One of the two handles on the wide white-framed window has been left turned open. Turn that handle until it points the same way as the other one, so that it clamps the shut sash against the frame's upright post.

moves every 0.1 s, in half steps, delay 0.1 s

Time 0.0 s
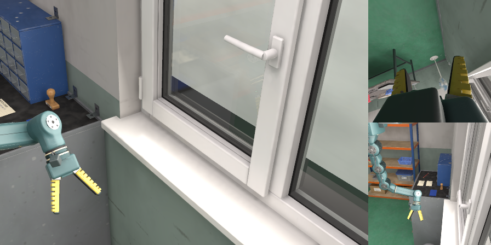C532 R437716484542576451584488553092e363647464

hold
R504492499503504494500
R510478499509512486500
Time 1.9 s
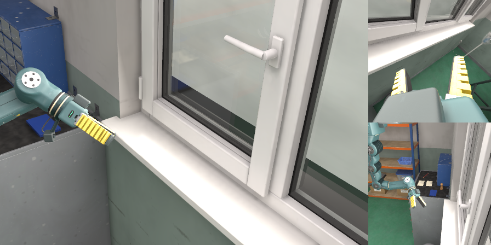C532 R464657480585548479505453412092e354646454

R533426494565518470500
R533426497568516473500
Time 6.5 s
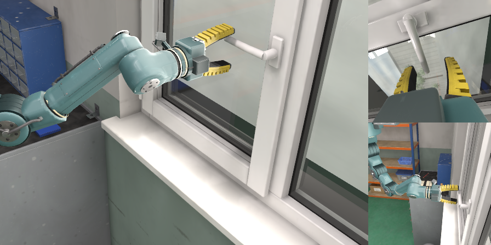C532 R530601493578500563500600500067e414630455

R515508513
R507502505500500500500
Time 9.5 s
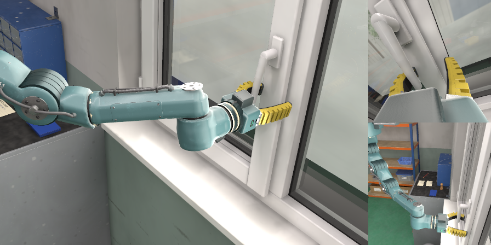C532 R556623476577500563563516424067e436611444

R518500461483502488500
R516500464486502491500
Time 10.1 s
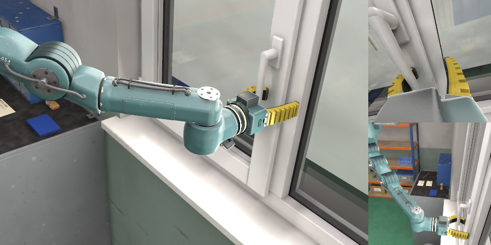C532 R559623474577500563563502423067e443595441

hold
hold
R500496476e473562500
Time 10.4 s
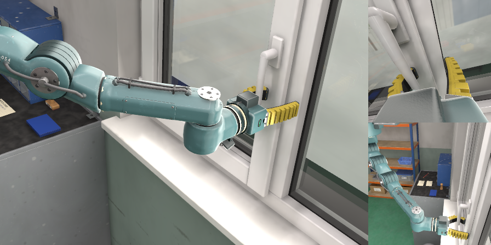C532 R559623474577500563563502423067e444594441

R491496487
R485496498
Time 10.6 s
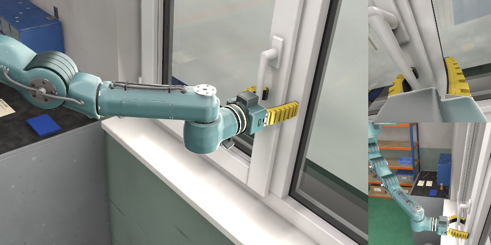C532 R558623474578501563563502422066e441600442

R480496502500500497521
R468496495
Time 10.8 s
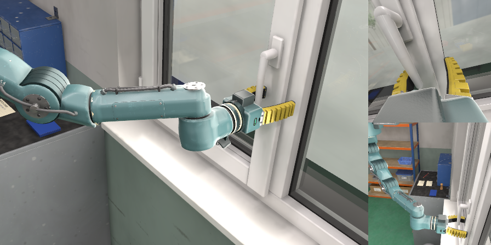C532 R557623474578501562562501422067e437609444

R447498481
R429500459
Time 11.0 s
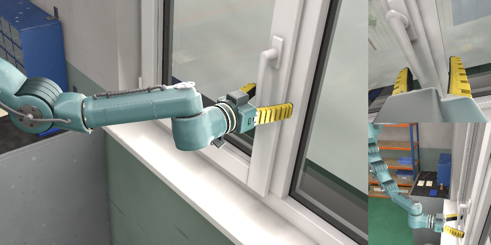C532 R552623473578500562562501422089e433615444

R420500443
R417500437
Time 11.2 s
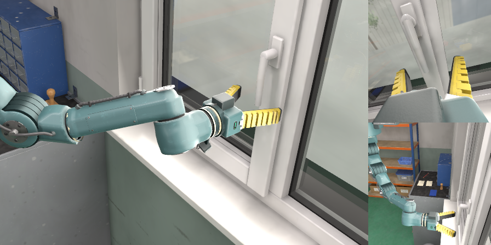C532 R544623468578501562562501422092e425623443

R427500442
R445500455
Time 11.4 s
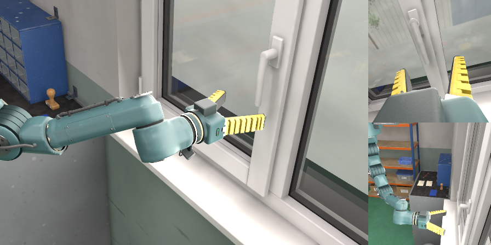C532 R535623461578501562562501422092e417630441

R466498475
R485500490
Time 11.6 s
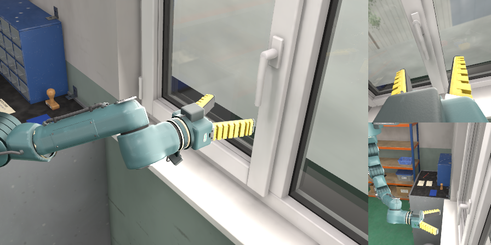C532 R530623457578500562562501422092e412633440

hold
hold
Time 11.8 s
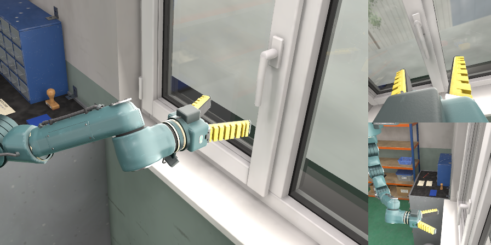C532 R528623456578500563563501422092e410634439

R500500500
hold
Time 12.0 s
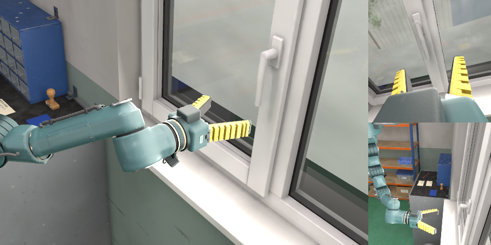C532 R529623456578500563563501422092e410634439

hold
hold
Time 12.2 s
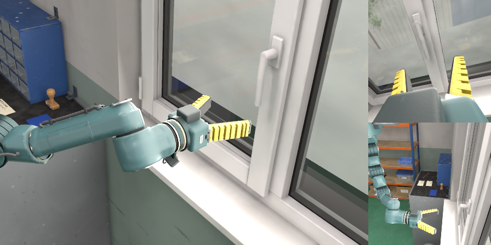C532 R529623456578500563563501422092e410634439

hold
hold
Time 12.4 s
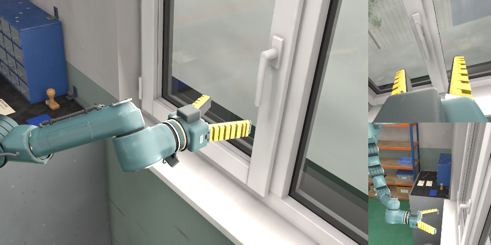C532 R529623456578500563563501422092e410634439

hold
hold
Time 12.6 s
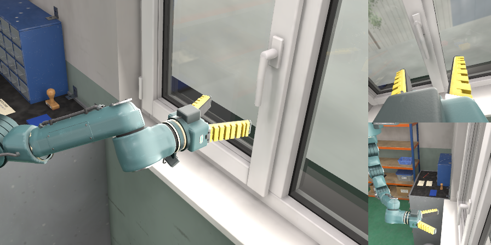C532 R529623456578500563563501422092e410634439

done
